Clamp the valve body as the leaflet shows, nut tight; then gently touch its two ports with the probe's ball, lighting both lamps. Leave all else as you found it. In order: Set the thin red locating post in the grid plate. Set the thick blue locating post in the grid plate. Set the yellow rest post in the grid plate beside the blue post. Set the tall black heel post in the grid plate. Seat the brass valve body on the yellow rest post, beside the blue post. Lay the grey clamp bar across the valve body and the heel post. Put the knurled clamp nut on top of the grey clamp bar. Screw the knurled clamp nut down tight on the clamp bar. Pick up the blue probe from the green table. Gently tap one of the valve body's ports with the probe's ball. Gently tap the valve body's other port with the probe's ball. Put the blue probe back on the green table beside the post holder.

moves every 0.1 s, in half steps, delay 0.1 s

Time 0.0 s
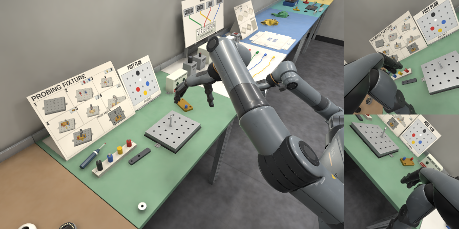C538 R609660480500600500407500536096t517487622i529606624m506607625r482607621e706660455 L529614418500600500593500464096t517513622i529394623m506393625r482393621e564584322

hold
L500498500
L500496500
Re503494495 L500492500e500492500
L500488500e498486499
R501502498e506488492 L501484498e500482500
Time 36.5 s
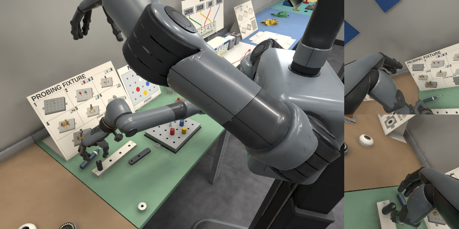C538 R438667395500600500401500484043t517517624i526577624m506577624r487541566e542631439 L452559419500600500598500478096t517513622i529394623m506393625r482393621e500529329

R500524500i500496500m500495500e502500503
R501542502m500496500e502498511
R501546502500502500500t500506499e500496514
R500540500t500501500m500498500e500498507
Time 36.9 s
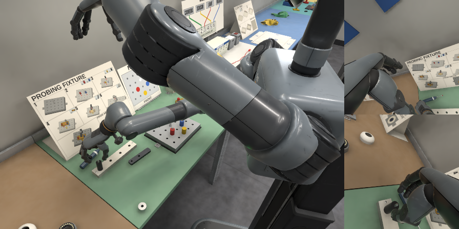C538 R438672395500600500401500484036t517521624i526574624m506573624r487541566e542630439 L452559419500600500598500478096t517513622i529394623m506393625r482393621e500529329

R500528500t500506500i499494500m500493500
R502516499t500510500i499490500m500488500
R502508499t500511500i499489500m500488500
Rt500508500i499491500m500495500
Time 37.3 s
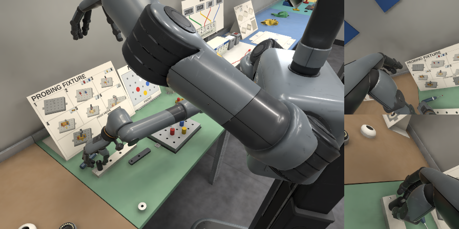C538 R438679395501600500401501485023t517527623i525568624m506566625r487541566e542630440 L452559419500600500598500478096t517513622i529394623m506393625r482393621e500529329

Rt500499500i500501500
R500500500t501510497i500497499m500495498r500500499
R500498500t502519493i499493497m500491496r500500497
R500484500t502520493i499492497
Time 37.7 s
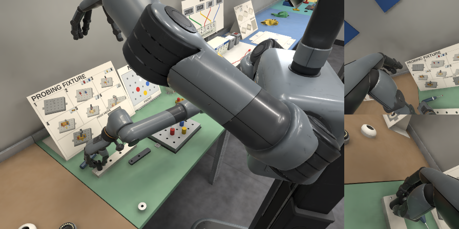C538 R438679395500600500401500485016t517530624i525564624m506561625r487541566e542630440 L452559419500600500598500478096t517513622i529394623m506393625r482393621e500529329

R502468503t502520493i499490497m500489495r500500497
R520460523501500502500i499489497m500488495r500500497
R543462548t502521493i499488497
R563476572499500503500t502524491i499487496m500487494r500500497
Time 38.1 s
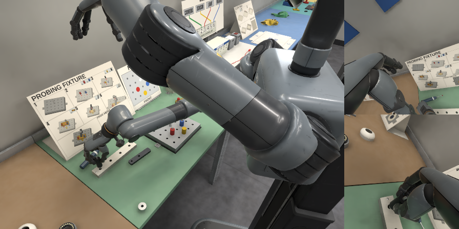C538 R440673397500600500401500485013t517532623i525563624m506560625r487541562e544630443 L452559419500600500598500478096t517513622i529394623m506393625r482393621e500529329

R573490584t502526489i499486495m500486493
R579496590499500503500r500501497
R579496590i499487495e590502570
R578498588501502502500t503526490r500501498e590492566
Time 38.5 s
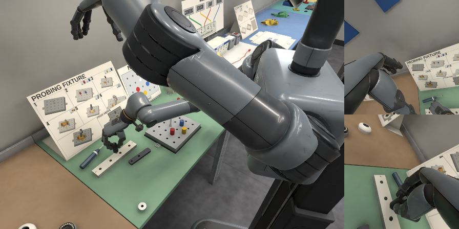C538 R454670414497600500401497485012t517533623i525562624m506560625r487541559e560634457 L452559419500600500598500478096t517513622i529394623m506393625r482393621e500529329

R578498588
R581496588501500502500
R581496588499500503500
R578496588t503525491r500501499
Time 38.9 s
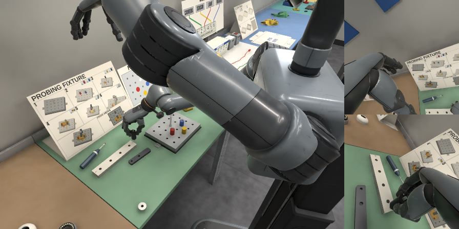C538 R471669433496600500401496486012t517532623i525562624m506560625r487542557e581631470 L452559419500600500598500478096t517513622i529394623m506393625r482393621e500529329

R578498588
R578498588501500502500
R577496586499500503500
R570496579t503524490i499488496m500487494
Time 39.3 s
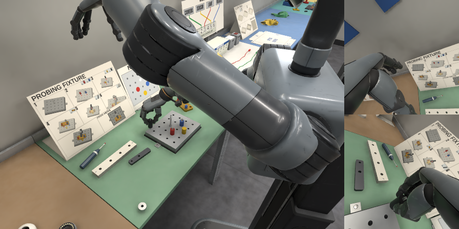C538 R488669452494600500401494486012t517532623i525562624m506560625r486543556e602622478 L452559419500600500598500478096t517513622i529394623m506393625r482393621e500529329

R559500566501502502500
R541512545
R522522524500500500500
R509520511
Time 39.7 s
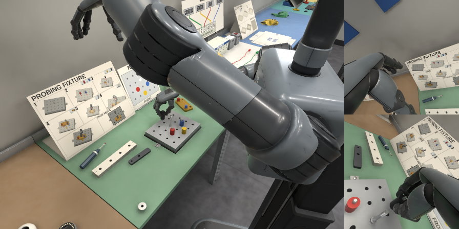C538 R501669466492600499401492487012t517532623i525562624m506560625r486543556e617611481 L452559419500600500598500478096t517513622i529394623m506393625r482393621e500529329

R503510505t503525490
hold
hold
hold
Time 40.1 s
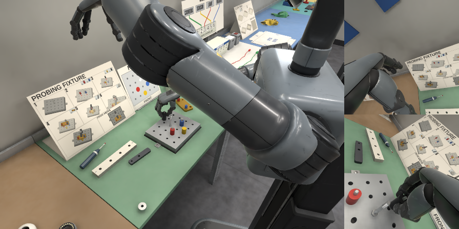C538 R502672467492600499401492486012t517532623i525562624m506560625r486543556e618611481 L452559419500600500598500478096t517513622i529394623m506393625r482393621e500529329

R500502500499500498500
R499506498
R499508498498500497500
R502508499
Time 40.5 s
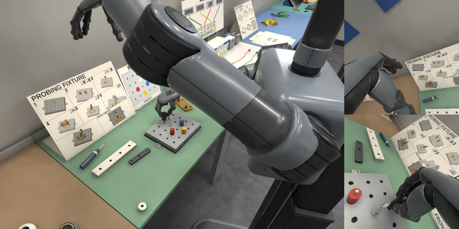C538 R502673467493600499401493486012t517532623i525562624m506560625r486543556e617611481 L452559419500600500598500478096t517513622i529394623m506393625r482393621e500529329

R502508499
R500510500
R500510500
R502510499
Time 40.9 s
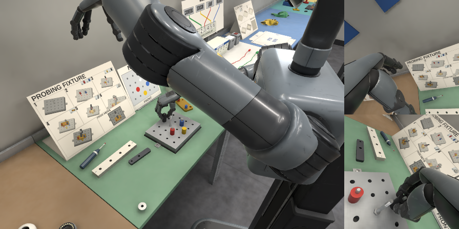C538 R502675467494600498401494487012t517532623i525562624m506560625r486543556e617611481 L452559419500600500598500478096t517513622i529394623m506393625r482393621e500529329

R502510499
R500510500
R500508500
hold
